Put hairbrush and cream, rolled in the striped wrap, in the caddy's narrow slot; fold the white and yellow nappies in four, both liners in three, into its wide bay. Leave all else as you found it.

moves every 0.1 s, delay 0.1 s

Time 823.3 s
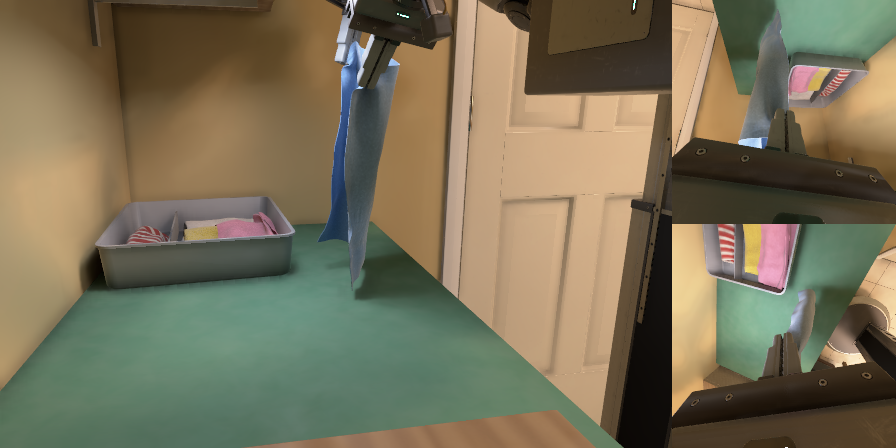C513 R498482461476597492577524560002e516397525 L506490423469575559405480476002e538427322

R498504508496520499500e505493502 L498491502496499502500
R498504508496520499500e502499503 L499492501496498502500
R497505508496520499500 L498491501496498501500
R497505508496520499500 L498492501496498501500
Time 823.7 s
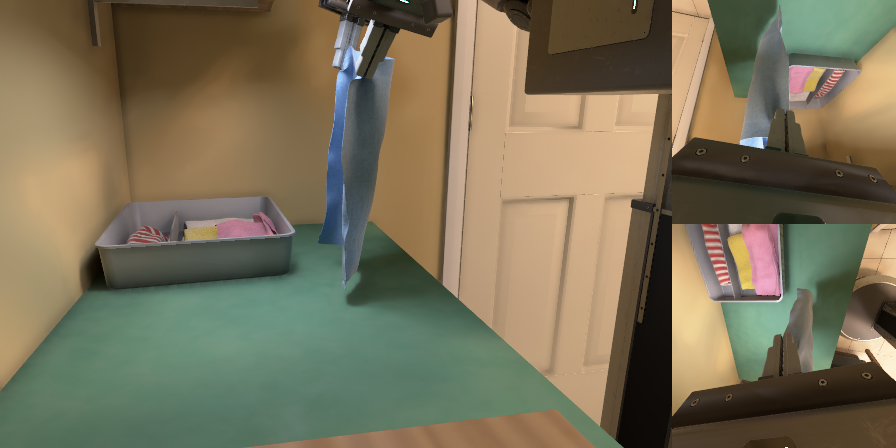C513 R498483464475597494589526539002e517395525 L505487424467577555406477475002e537423325

R498503507497516499500 L498493501497499501500
R499502505498512500500 L499495501498499501500
R500501502499507500500
L500498500
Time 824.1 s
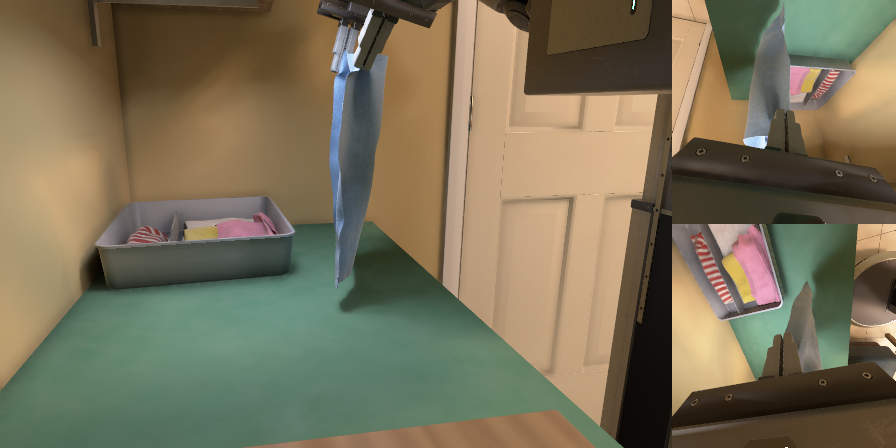C513 R497485467475597495595526519002e517397527 L505485424465578552406475475002e537419328

R500500500
hold
hold
hold
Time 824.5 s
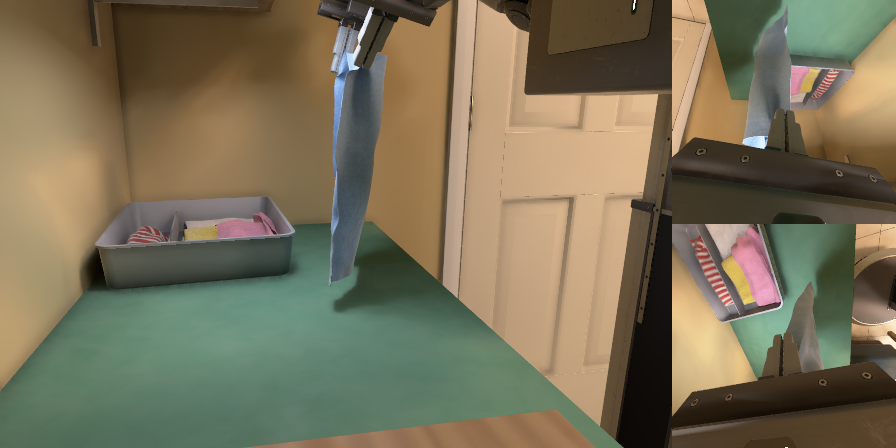C513 R497485467475597495595526518002e517397527 L505484424465578551407475474002e537418328

hold
hold
hold
hold
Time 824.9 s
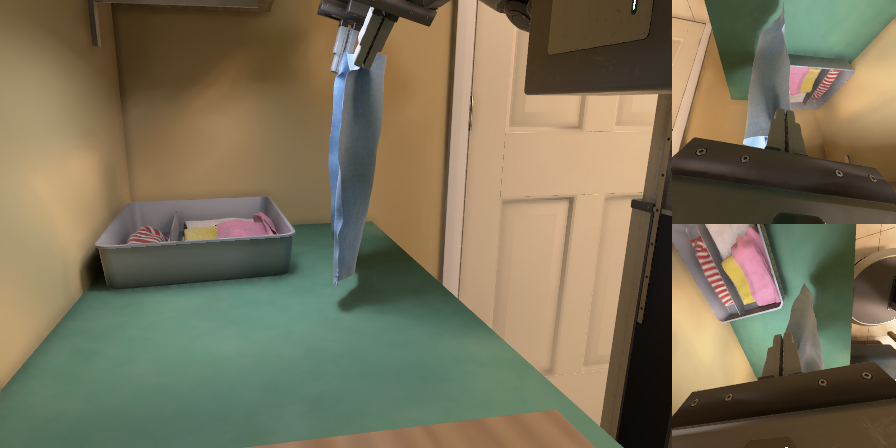C513 R497485467475597495595526518002e517397527 L505484424465578551407475474002e537418328

hold
hold
hold
hold
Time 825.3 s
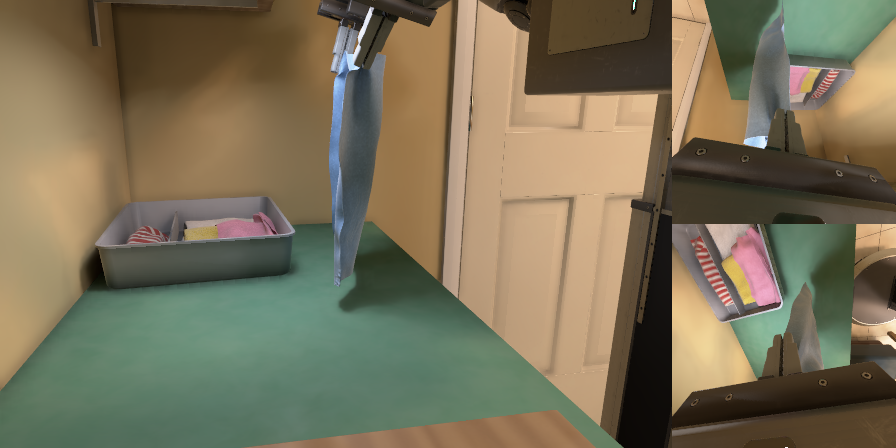C513 R497485467475597495595526518002e517397527 L505484424465578551407475474002e537418328

hold
hold
hold
hold
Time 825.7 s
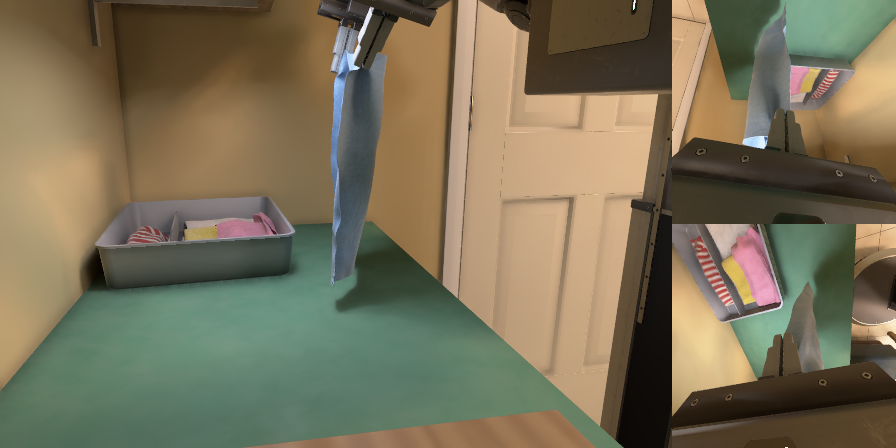C513 R497485467475597495595526518002e517397527 L505484424465578551407475474002e537418328

hold
hold
hold
hold
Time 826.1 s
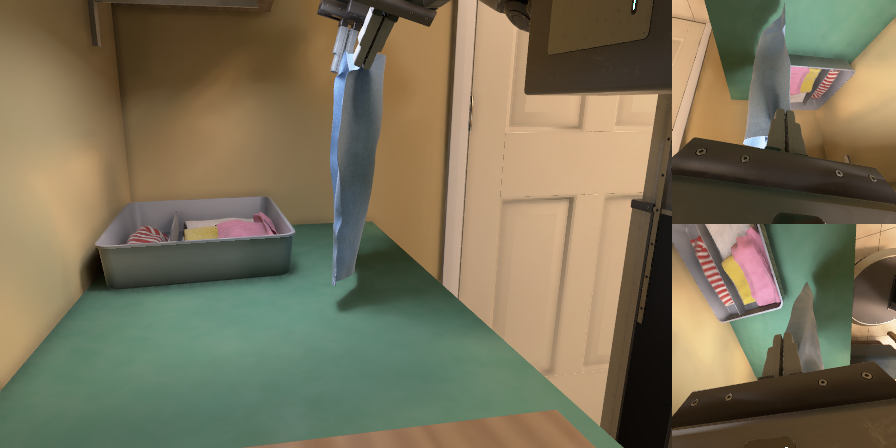C513 R497485467475597495595526518002e517397527 L505484424465578551407475474002e537418328

hold
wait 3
R500499500
Re503500500 Le502498501
Re505502501 L500499500e503499501
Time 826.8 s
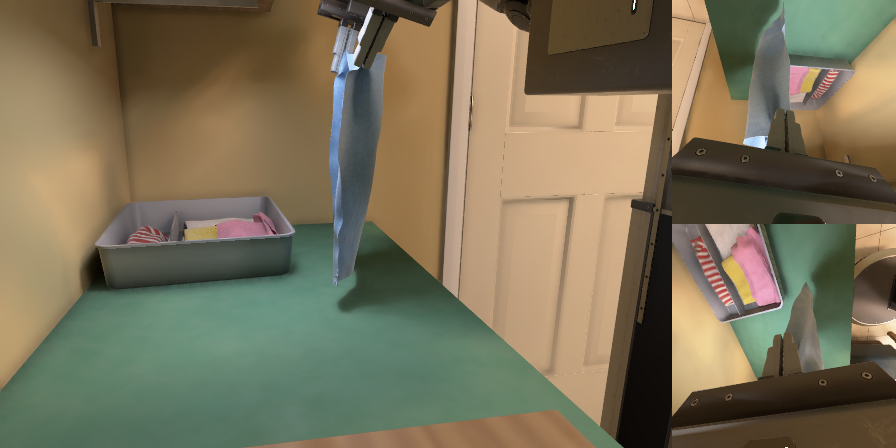C513 R497485467475597495595526518002e517397527 L505484424465578551407475474002e537418328

Re506504502 Le504501500
Re507506502 Le505503500
Re508507502 Le505505500
R500499500e508508503 Le506506500
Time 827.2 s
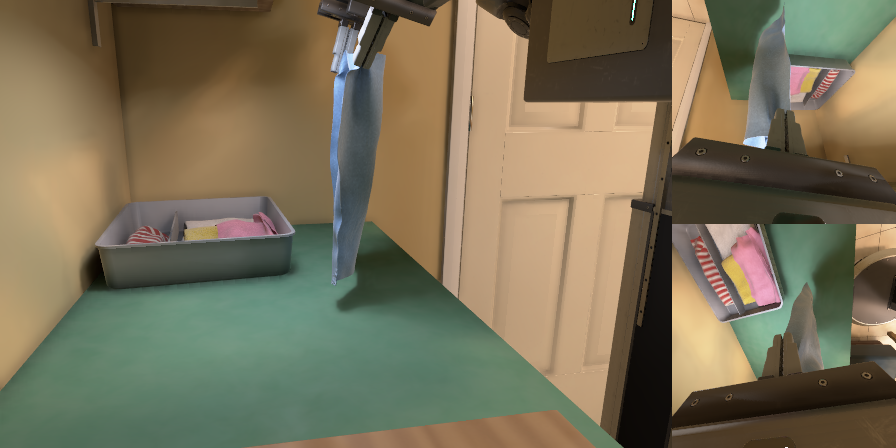C513 R497485467475597495595526518002e519398527 L505484424465578551407475474002e538418328

Re509509503 Le506506500
Re510510502 Le507507500
Re511511502 Le508508500
Re511512502 Le508509501
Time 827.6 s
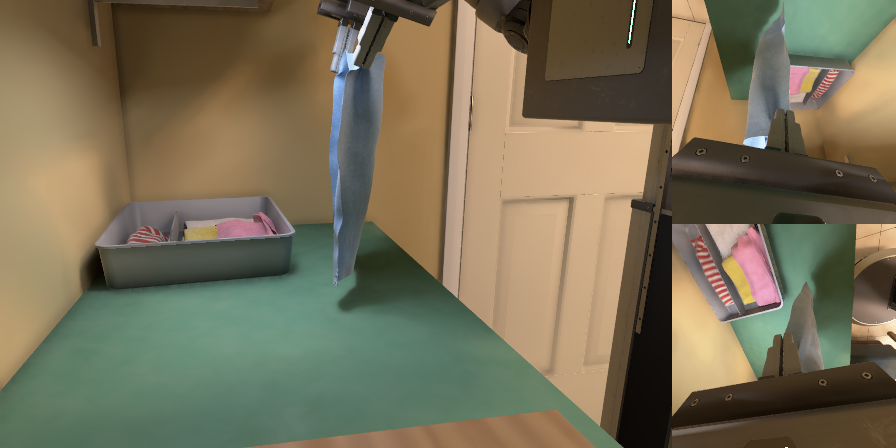C513 R497485467475597495595526518002e522401528 L505484424465578551407475474002e541421328

Re511512502 Le508509501
Re511512501 Le508509501
Re511512501 Le508510501
Re510513500 Le508511501
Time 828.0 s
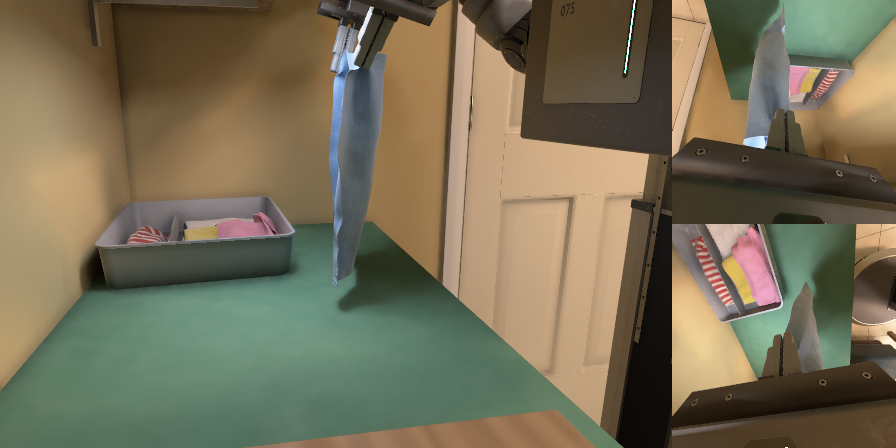C513 R497485467475597495595526518002e526406529 L505484424465578551407475475002e544425329

Re510513500 Le508511501
Re510513499 Le508510502
Re510511499 Le507510502
Re508510499 Le506509502
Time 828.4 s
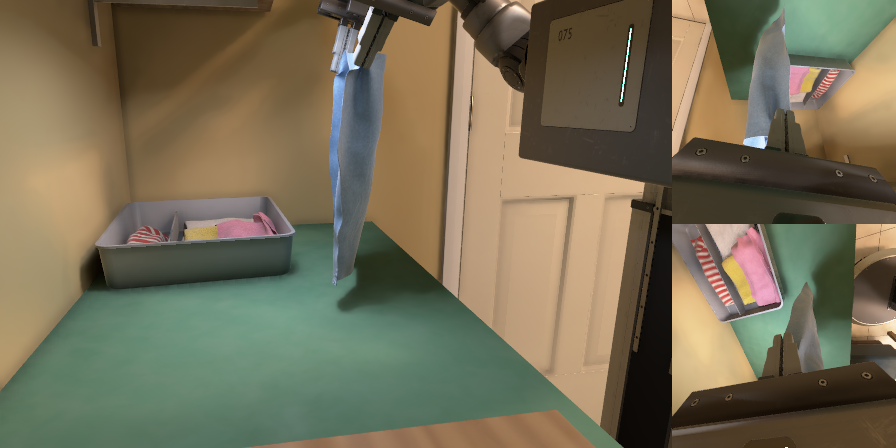C513 R497485467475597495595526518002e530411529 L505484424465578551407475474002e547429329

R500501500e507508499 L500500500e505507502
Re505507499 L500501500e504506501
Le503505501
hold
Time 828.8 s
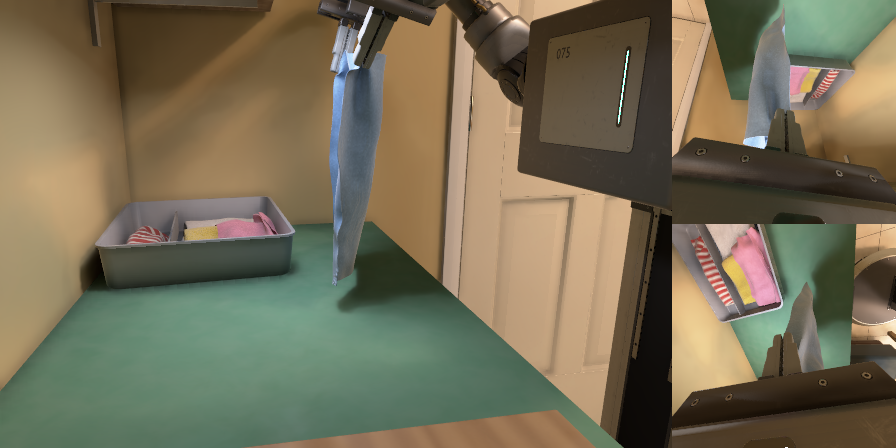C513 R497485467475597495595526518002e533415529 L505484424465578551407475474002e549432329

hold
hold
hold
R499500505501500501500 L499500504500500501500
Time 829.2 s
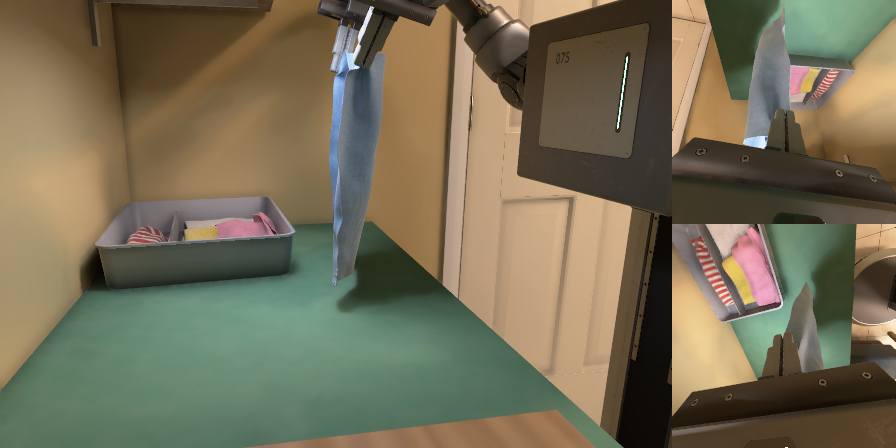C513 R497485467475597495595526518002e534415529 L505484424465578551407475474002e549432329

R496498511502500503500e509495503 L497498508500500502500
R493496519504501505500e516490505 L494496514500499503500
R491494525505501506500e521487505 L492494518500498505500
R491493528506501507500e521487506 L491493520500498506500
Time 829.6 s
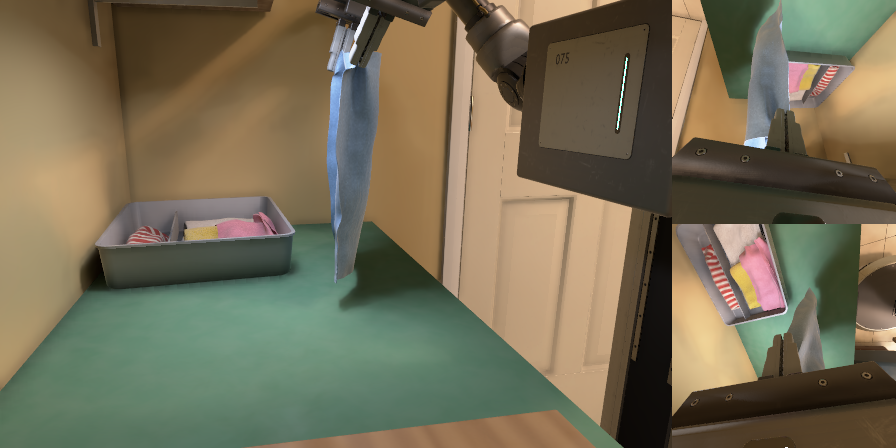C513 R495484471471596499594529519002e537414530 L503483428463577551407473474002e548432332

R490494528506501507500e517491507 L491493520501499506500
R490494527506502507500e512495508 L491493520501499505500
R489494527506502507500e509498508 L491494520501498505500
R489493527506501507500e508498509 L491494520500498505500
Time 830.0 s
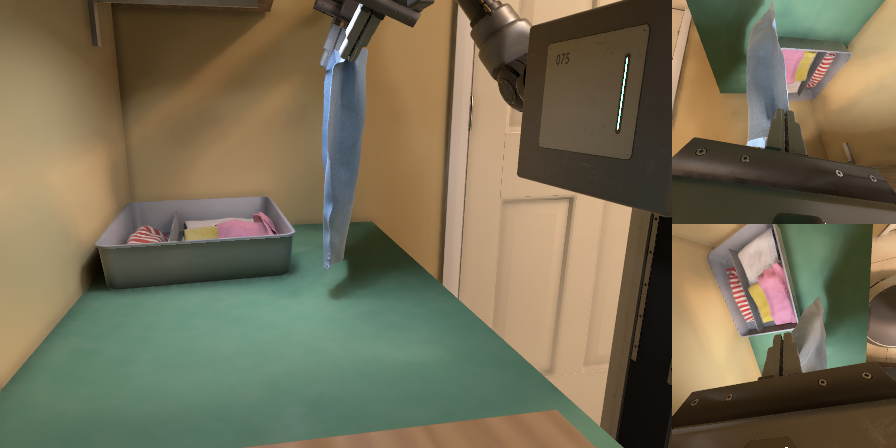C513 R491481482462592506591536520002e543410533 L500481435457574551410467472002e546429339

R490493528506501507500e508499510 L491494520500499506500
R490493528506501507500e507499510 L491493520500499506500
R490493528506501507500e507500510 L491493520501498506500
R489493527506501507500e506501510 L491493520501498505500
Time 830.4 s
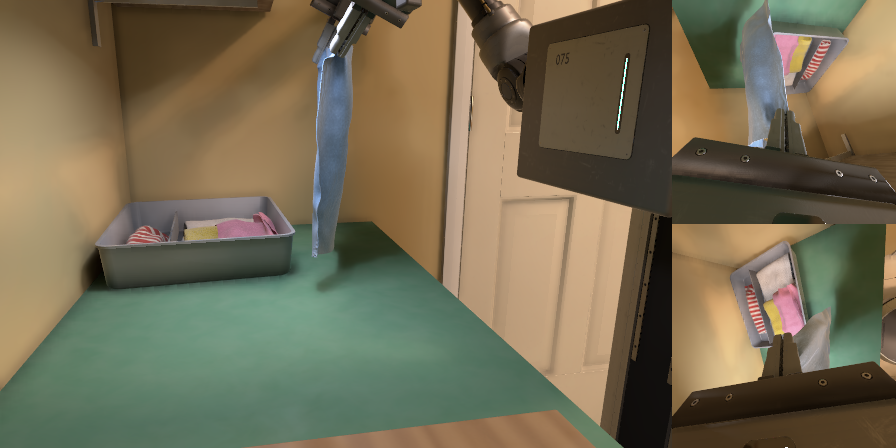C513 R487479493454588514588543522002e546410536 L496478443450571550413460470002e544427347

R489494527506501507500e506502509 L490494520501498505500
R489494526506501506500e505502509 L489494520500499505500
R488493526505501506500e504502509 L488493521500499506500
R486493525505501506500e503502509 L488493521499498506500
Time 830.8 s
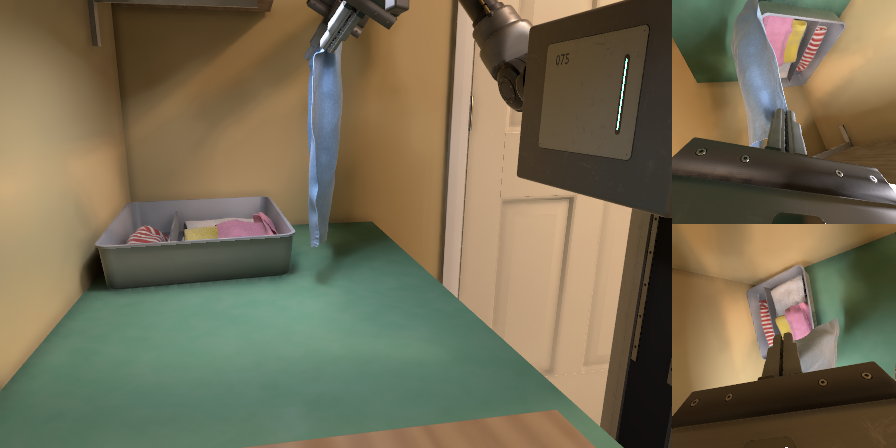C513 R482476504446581522584549524002e549411541 L491476452444567549417454468002e543425358

R486494525505501506500e506499506 L487494521499498505500
R486494525505501505500e508497503 L486494521500498505500
R485493525505501505500e507498504 L486494521500498505500
R485493524505501506500e504502506 L486493520500498506500
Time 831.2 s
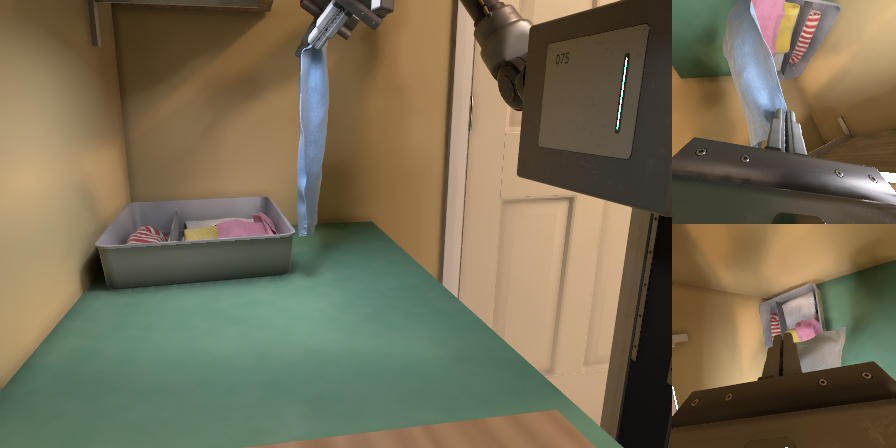C513 R477474513442577527581552527002e551410543 L486473459439564548421449467002e542424365

R486494524505501506500 L487494520499499505500
R489495520504501505500 L489495517500499505500
R491495515503501503500 L491496513
R495497507502500502500 L495497506500499502500
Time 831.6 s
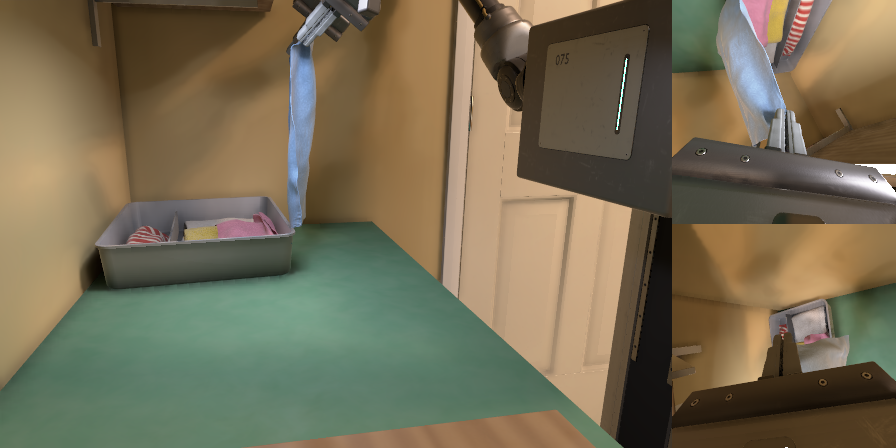C513 R471472522437571532578556529002e552412546 L481471467434560546425444466002e542424376

R498498502501500501500
hold
hold
hold
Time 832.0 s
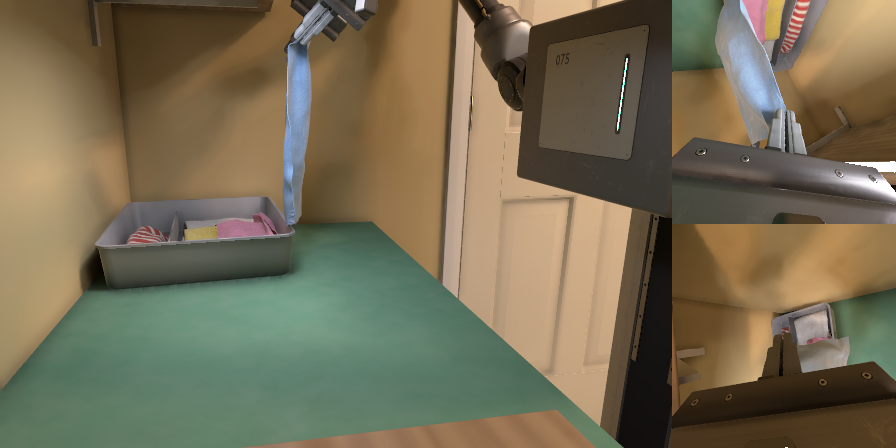C513 R471471523437570533577556529002e552412546 L481471468434560546425443466002e542424377

hold
hold
hold
hold
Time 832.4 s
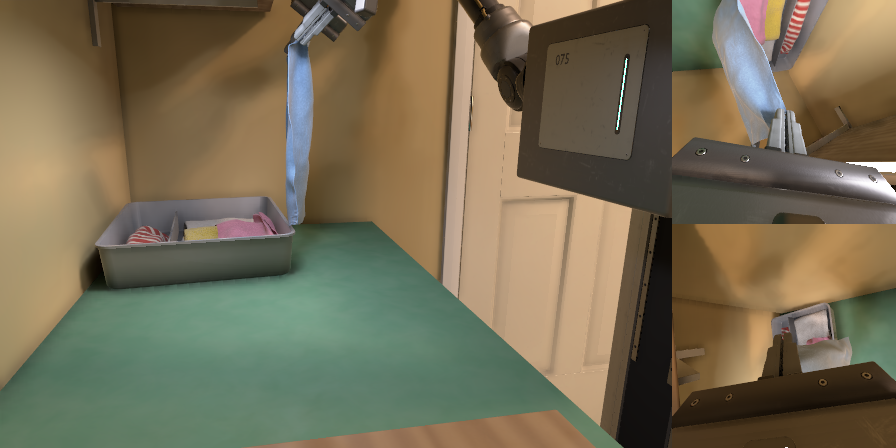C513 R471471523437570533577556529002e552412546 L481471468434560546425443466002e542424377

hold
hold
hold
hold
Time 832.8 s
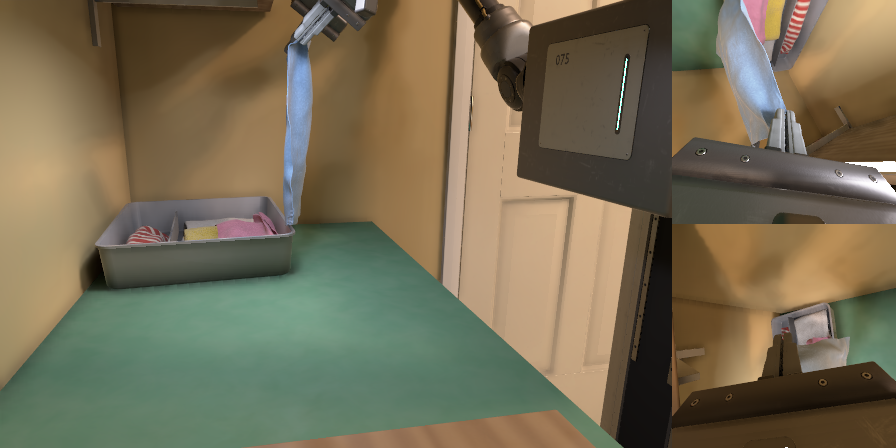C513 R471471523437570533577556529002e552412546 L481471468434560546425443466002e542424377

hold
hold
hold
hold
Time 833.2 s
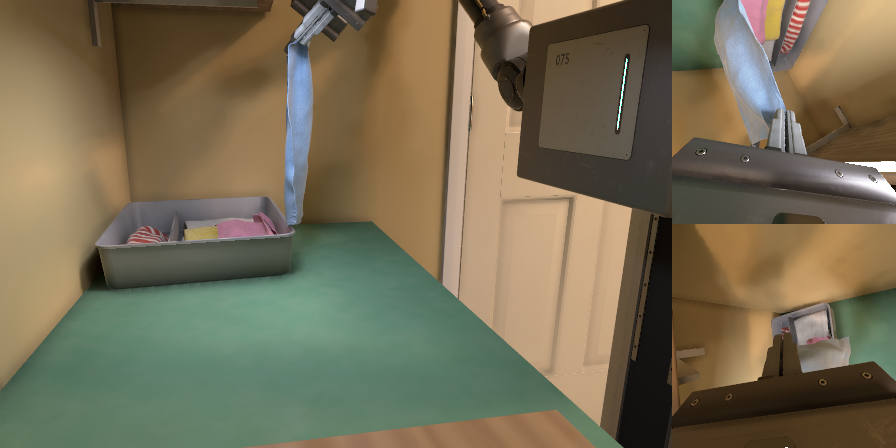C513 R471471523437570533577556529002e552412546 L481471468434560546425443466002e542424377

hold
hold
hold
hold
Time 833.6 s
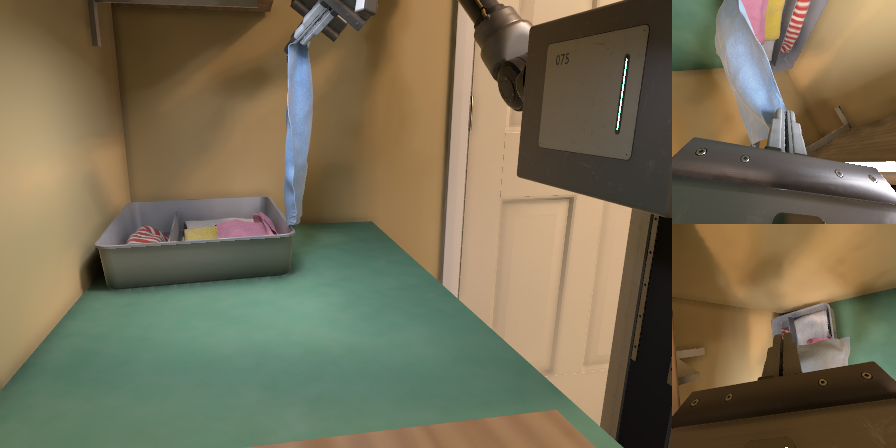C513 R471471523437570533577556529002e552412546 L481471468434560546425443466002e542424377

hold
hold
hold
hold
hold
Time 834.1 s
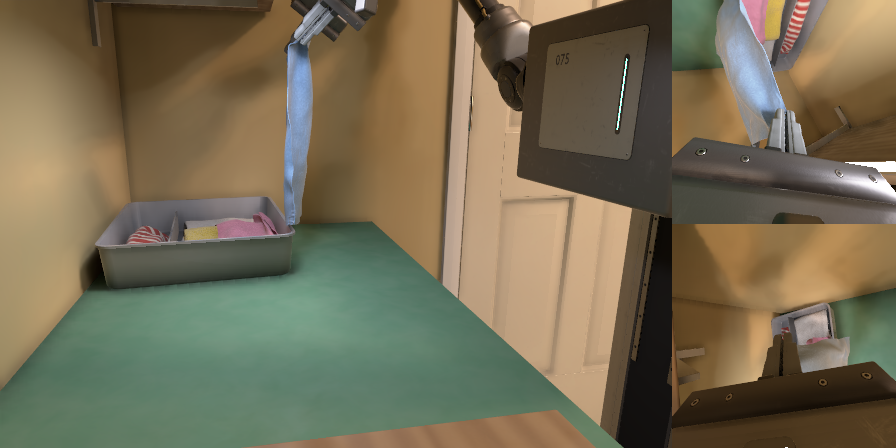C513 R471471523437570533577556529002e552412546 L481471468434560546425443466002e542424377

R500500500500500501500
R499500499501500503500 L499500500500500502500
R498499499502499505500 L498499500500499504500
R496498499503499507500 L497499499500498506500
R495497500503499509500 L497498499501498508500
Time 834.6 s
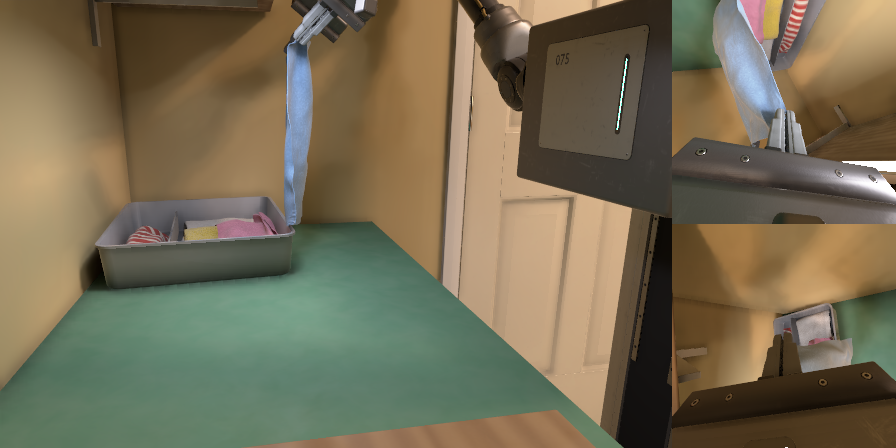C513 R470471523433567534575559531002e551412546 L480471468432557545427441465002e542424377

R495497500503499511500 L496499499501498509500
R495497499504499511500 L495499499501498509500
R495497499504500511500 L495499499500497509500
R494497499504500511500 L495498499500497509500
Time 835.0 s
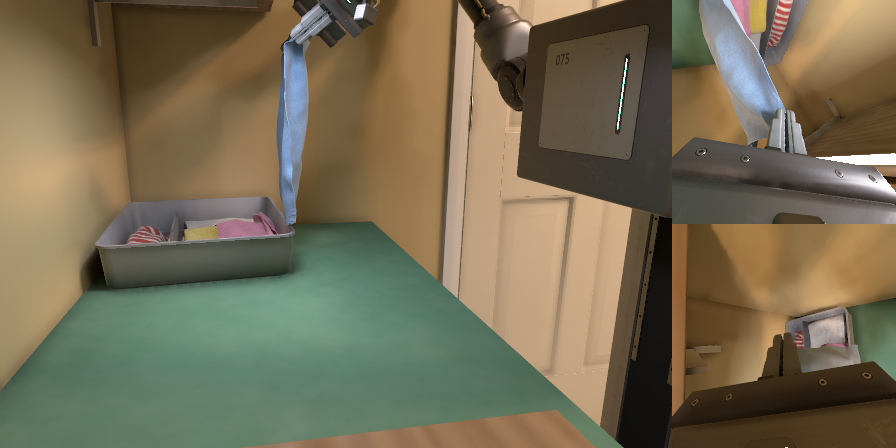C513 R468470523425555536566567534002e550412545 L479470467425549544435434463002e542425378

R494498499503499510500 L494499498500497508500
R493498499503499510500 L494499498500498508500
R493499499502499509500 L494500499500498507500e500499504
R493500498501499507500 L494500499500498506500e501499504
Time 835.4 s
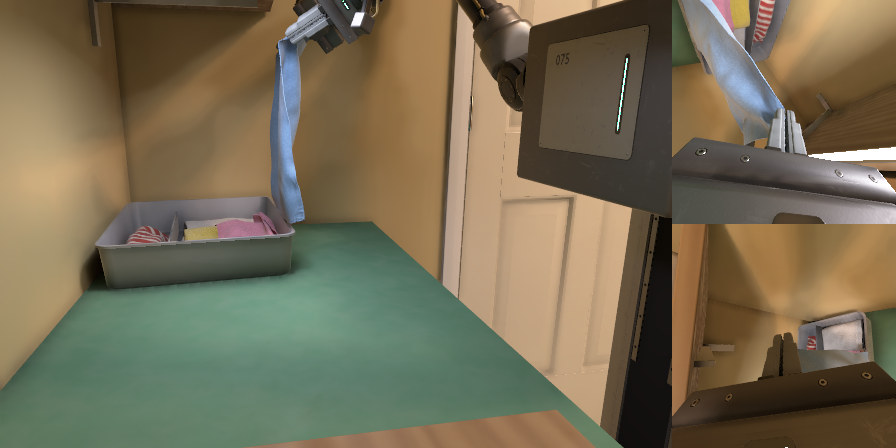C513 R466469522418545537557573537002e548412543 L476470467419541541443428461002e542425379

R493500498501499506500 L494500498500498505500e500500504
R493500498501499506500 L494500499500499505500e499502502
R493500498501499506500 L494500499500499505500
R494500498501498506500 L494501498500499505500
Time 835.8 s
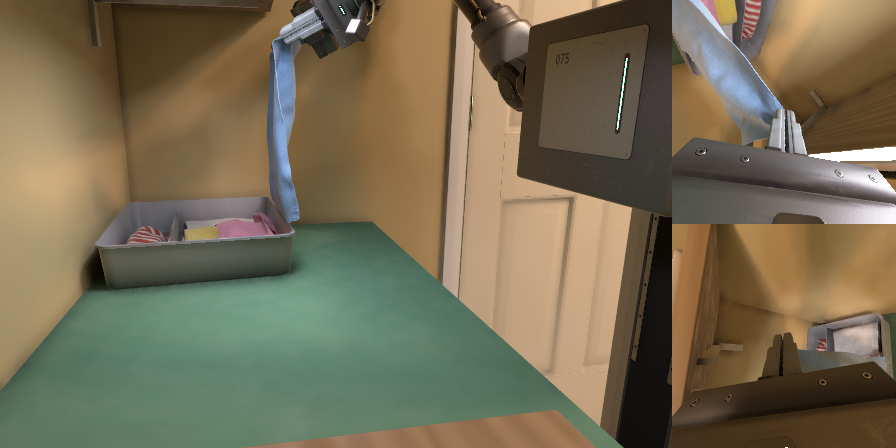C513 R463469522414536537549578539002e545413541 L474470466415535539450423460002e541425381

R494500499501498506500e496501496 L494501498500498506500
R494500499500499506500 L495501499500498506500
R494500499500499505500 L495500499500499505500
R494500499501499505500 L495500498501499504500
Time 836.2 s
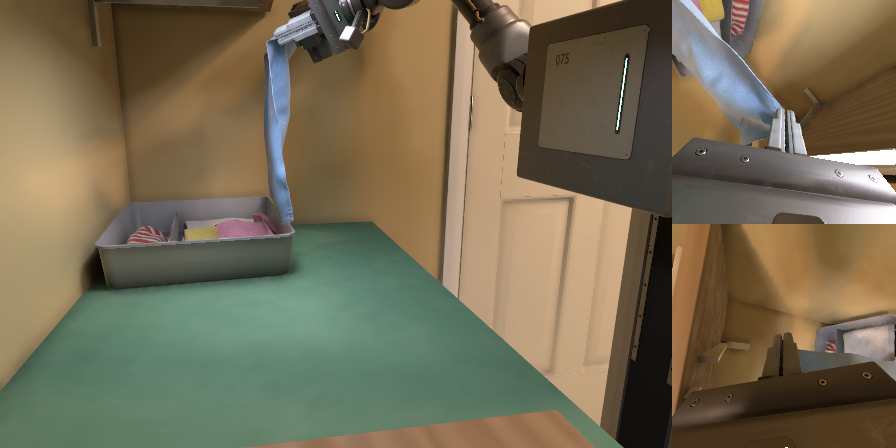C513 R460470521411529535543581541002e544413539 L472471466412529538456420459002e541426382

R493501499501499504500 L494501498501499504500
R493501498501499504500 L495502499500499504500
R494501498500499504500 L495501499500499503500
R495502499500499504500 L495501499500499502500
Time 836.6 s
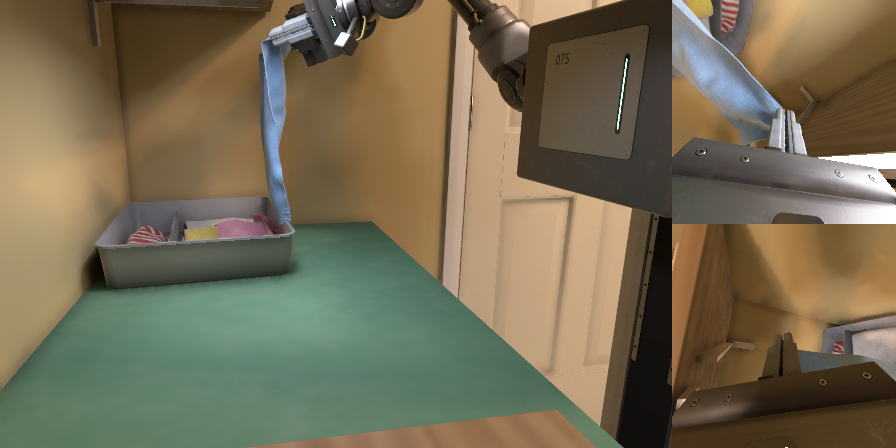C513 R457470521409523534537583542002e540415538 L469471465410524537461418458002e540428383

R495502499 L495502499500499502500
R494502499500499502500 L496503499500500502500
R494502498500499502500 L496502499500500502500
R495502499500499503500 L496502499
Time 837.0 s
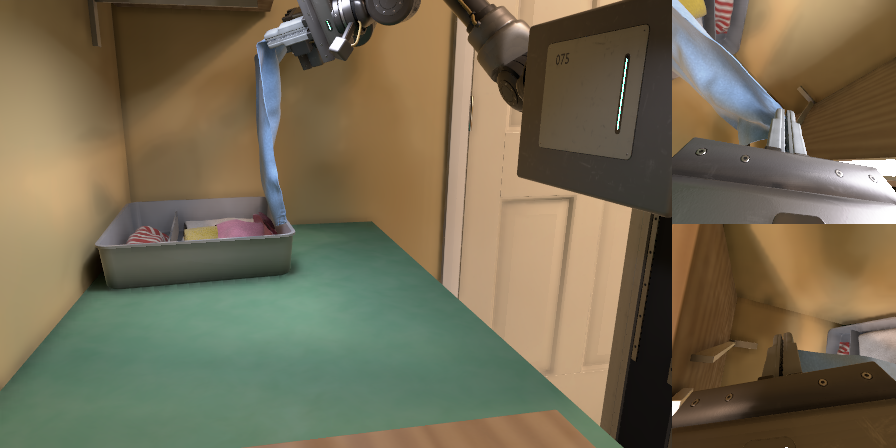C513 R456471520408521534534584542002e538416537 L468472465409522536463417457002e539429383

R495502499 L495502499500499502500
R495502499500500502500 L496503499
R494502499500499502500 L496502499501500502500
R494503499500499503500 L496502499501500502500
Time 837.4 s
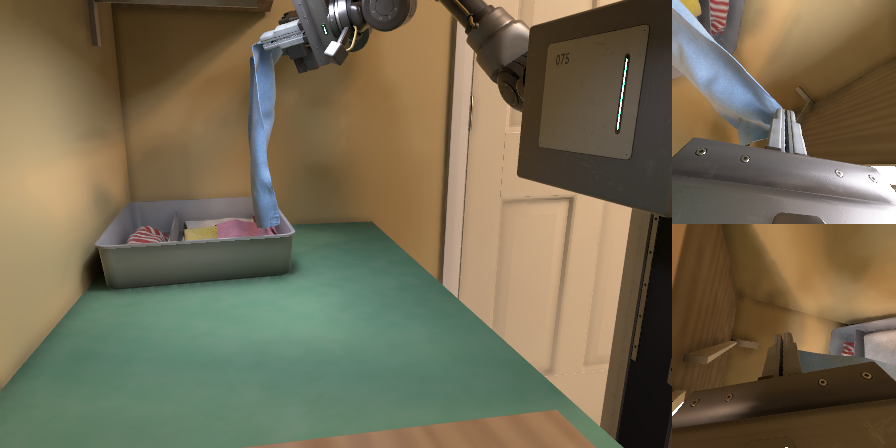C513 R453472520407518533531585542002e536418536 L466473465409520535465417457002e538430383

R495502499 L495502498
R495502498500499502500 L495502499500499502500
R495502498500499502500 L496502499
R494503499 L497503499500500502500
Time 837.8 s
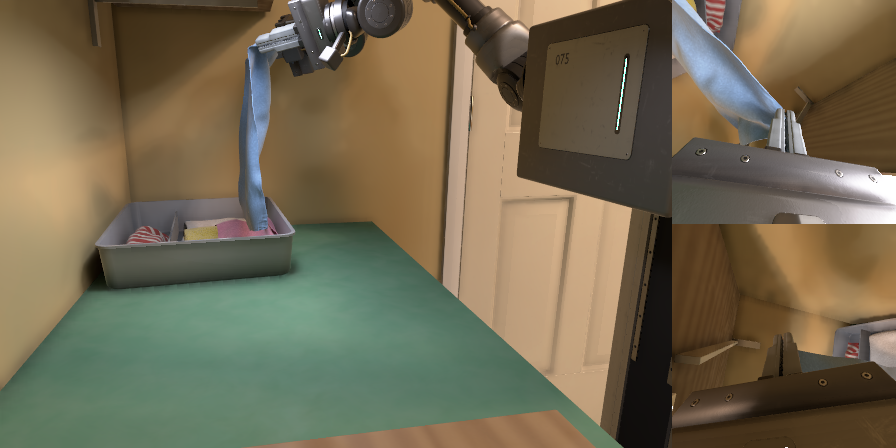C513 R451473520406515532529586543002e534419536 L464474464408518535467416456002e537431383

R494503499500500502500 L496503499
R494502499 L495504499e499501500
R495502498 L496503499
R495502499 L497504499501500500500
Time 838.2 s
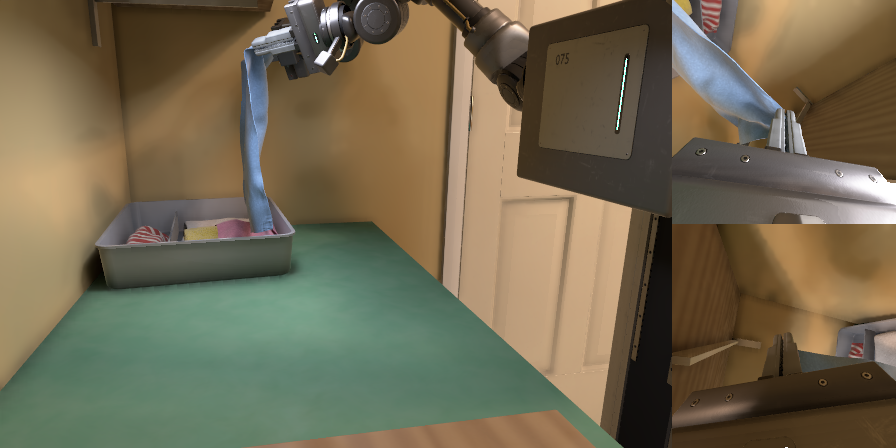C513 R449474519406513531526586543002e532420535 L462475464408516535468416456002e536433383

R495503499500500500500 L497504500
R495503499 L496504499
R495503498 L496504499500501500500
R495502498501501500500 L497504498
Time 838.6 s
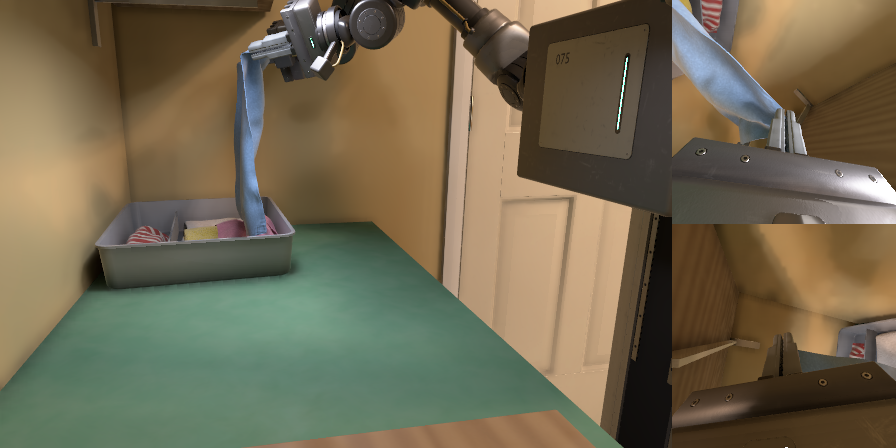C513 R446475519406513532527586543002e530422535 L461477464408516536468416456002e535434383

R495502498 L497504499
R495503499 L497504499501500500500
R496502500500500499500 L497503499
R498501500
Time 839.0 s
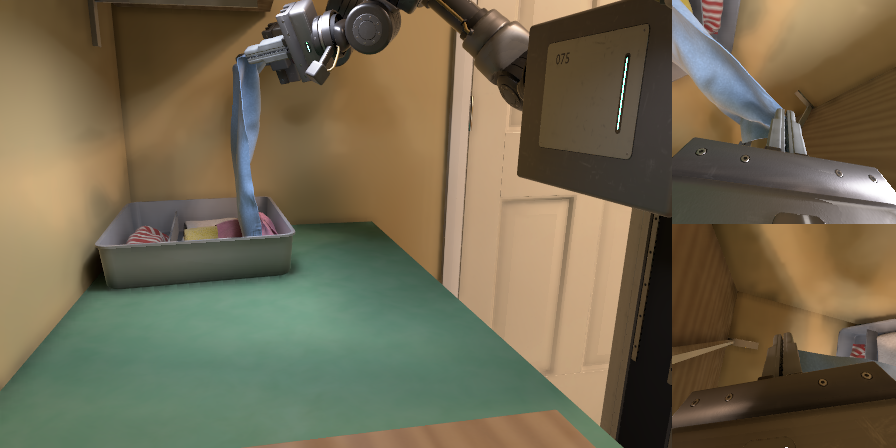C513 R445476518406513533527586543002e528423533 L460478464408516536468416456002e534435382

hold
hold
hold
hold
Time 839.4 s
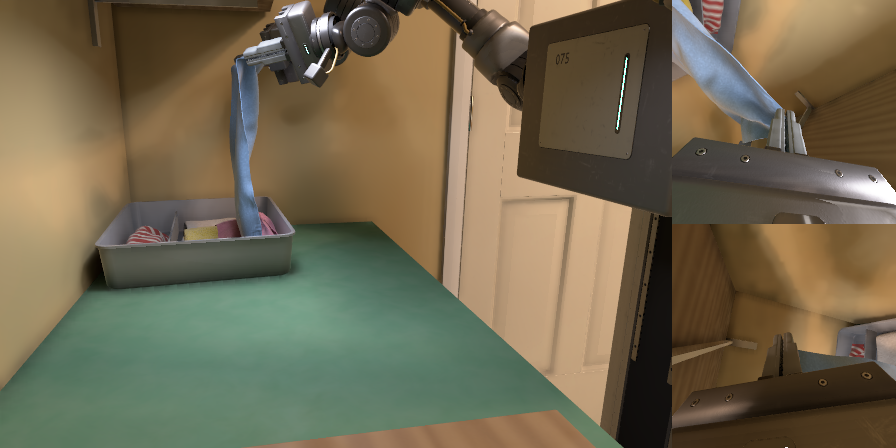C513 R444476518407514533528586543002e529423534 L459479463408516537467417455002e534435382

hold
hold
hold
hold
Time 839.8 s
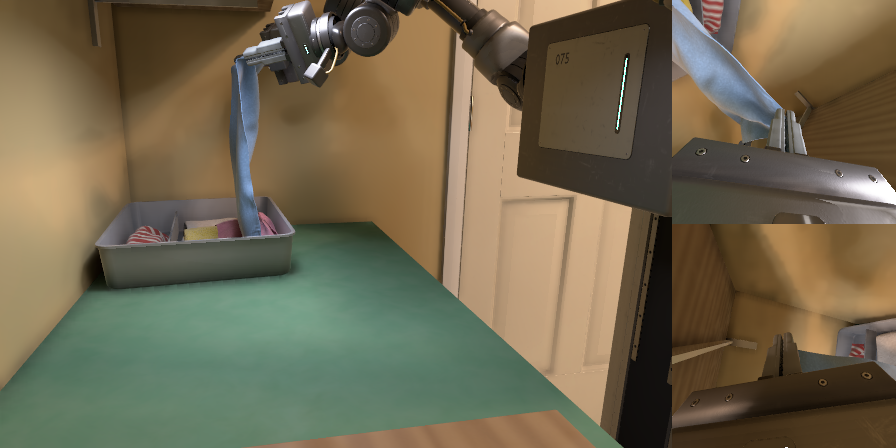C513 R444476518407514533528586543002e529423534 L459479463408516536467417455002e534435382

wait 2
R498502500 L498502500
R495504500 L496505499500500499500
R492507499501501500500 L492509499
R490509498501501499500e492504491 L490512498500501498500
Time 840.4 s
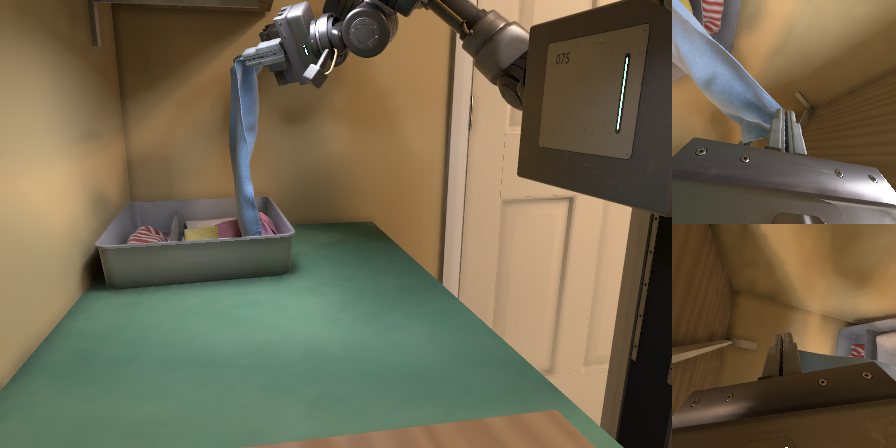C513 R443477518407514533528586543002e527424533 L458480463408517536467417455002e533437382

R489510498501501499500 L489514498
R489510498501501499500 L489513497500501498500
R489510498500501499500 L488512498e497507499
R488508498501501498500 L487510498500501499500e497506499
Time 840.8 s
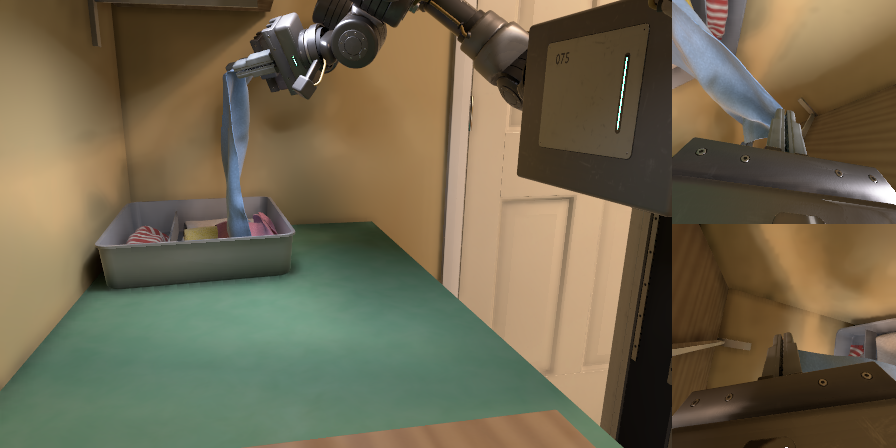C513 R439481517407515535530585544002e524427530 L454485462409519537464418456002e531440381

R487508498501501498500e491511500 L486509498501501499500e496507498
R486506497501501499500e489515503 L486508497501501498500e495508496
R486506498501501499500e490515502 L485508496501501498500e496509496
R486506498501501499500e492511498 L485508497501502499500e496509497
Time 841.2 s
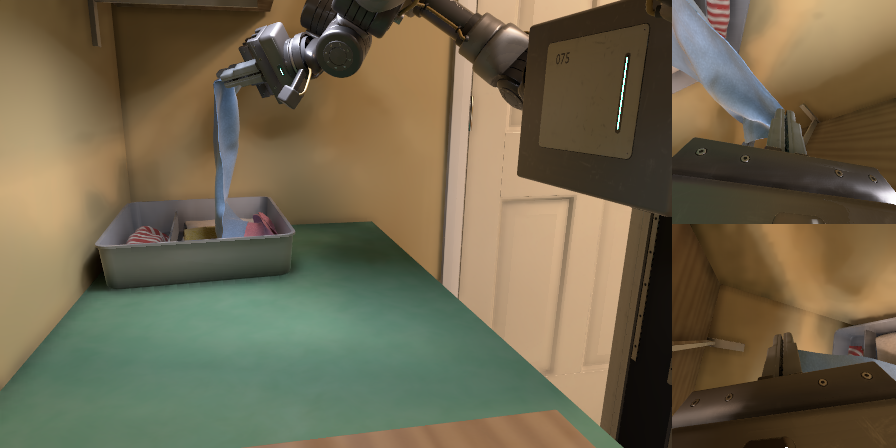C513 R433484517408517536533584544002e520431530 L448488462410521539462419456002e530443380

R486506497501501499500e491513499 L485507497501502499500
R486506497501501499500e490516502 L485507497501501499500
R486507497501501498500e490515501 L486508497501501498500
R487509498501501498500e490516500 L486510498501501498500
